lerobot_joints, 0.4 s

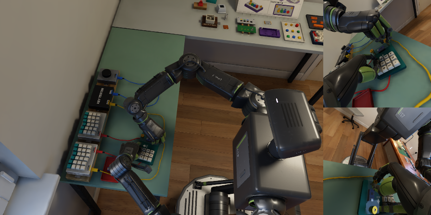R joints 92 34 -106 80 133 -90 -112, 418 -149 50, -6 3 -100, -88 47 6, 9, tips 16 37 123, 24 61 125, 6 60 125, -10 40 61, -21 40 55. L joints 55 6 -47 68 75 -78 -51, 509 -63 12, -1 -10 -99, 6 99 -10, 0, tips 33 -78 94, 29 -110 121, 6 -40 64, -10 -38 59, -22 -38 55. Torso joints 396. Base. Camera 379 390 1140, 3 -55 -84, -99 -12 4
{"right_j1.pos": 92.4, "right_j2.pos": 33.5, "right_j3.pos": -106.4, "right_j4.pos": 79.8, "right_j5.pos": 133.3, "right_j6.pos": -89.8, "right_j7.pos": -111.8, "right_grip.pos": 9, "right_thumb_x.pos": 15.5, "right_thumb_y.pos": 36.7, "right_thumb_z.pos": 123.5, "right_index_x.pos": 23.6, "right_index_y.pos": 60.7, "right_index_z.pos": 125.2, "right_middle_x.pos": 5.8, "right_middle_y.pos": 59.8, "right_middle_z.pos": 125.3, "right_ring_x.pos": -9.6, "right_ring_y.pos": 40.3, "right_ring_z.pos": 61.2, "right_little_x.pos": -20.8, "right_little_y.pos": 40.0, "right_little_z.pos": 55.5, "left_j1.pos": 54.8, "left_j2.pos": 5.8, "left_j3.pos": -46.6, "left_j4.pos": 68.1, "left_j5.pos": 74.7, "left_j6.pos": -78.3, "left_j7.pos": -51.4, "left_grip.pos": 0, "left_thumb_x.pos": 33.1, "left_thumb_y.pos": -78.0, "left_thumb_z.pos": 94.4, "left_index_x.pos": 29.0, "left_index_y.pos": -110.2, "left_index_z.pos": 121.2, "left_middle_x.pos": 5.7, "left_middle_y.pos": -40.1, "left_middle_z.pos": 64.4, "left_ring_x.pos": -10.1, "left_ring_y.pos": -37.7, "left_ring_z.pos": 58.6, "left_little_x.pos": -22.2, "left_little_y.pos": -37.8, "left_little_z.pos": 54.5, "t1.pos": 395.7, "forward.pos": 0.0, "left.pos": 0.0, "turn_left.pos": 0.0}

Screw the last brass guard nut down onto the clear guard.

{"right_j1.pos": 96.3, "right_j2.pos": 52.3, "right_j3.pos": -110.8, "right_j4.pos": 101.0, "right_j5.pos": 130.2, "right_j6.pos": -52.7, "right_j7.pos": -68.0, "right_grip.pos": 0, "right_thumb_x.pos": 15.6, "right_thumb_y.pos": 49.3, "right_thumb_z.pos": 119.0, "right_index_x.pos": 22.6, "right_index_y.pos": 54.2, "right_index_z.pos": 123.1, "right_middle_x.pos": 5.4, "right_middle_y.pos": 50.5, "right_middle_z.pos": 121.3, "right_ring_x.pos": -9.6, "right_ring_y.pos": 40.7, "right_ring_z.pos": 58.0, "right_little_x.pos": -21.1, "right_little_y.pos": 40.8, "right_little_z.pos": 52.3, "left_j1.pos": 54.9, "left_j2.pos": 5.2, "left_j3.pos": -48.9, "left_j4.pos": 67.3, "left_j5.pos": 72.0, "left_j6.pos": -78.3, "left_j7.pos": -50.2, "left_grip.pos": 0, "left_thumb_x.pos": 33.0, "left_thumb_y.pos": -78.9, "left_thumb_z.pos": 94.5, "left_index_x.pos": 26.5, "left_index_y.pos": -101.4, "left_index_z.pos": 124.2, "left_middle_x.pos": 5.7, "left_middle_y.pos": -40.1, "left_middle_z.pos": 64.4, "left_ring_x.pos": -10.2, "left_ring_y.pos": -37.6, "left_ring_z.pos": 58.9, "left_little_x.pos": -22.0, "left_little_y.pos": -37.9, "left_little_z.pos": 54.4, "t1.pos": 395.7, "forward.pos": 0.0, "left.pos": 0.2, "turn_left.pos": 0.0}
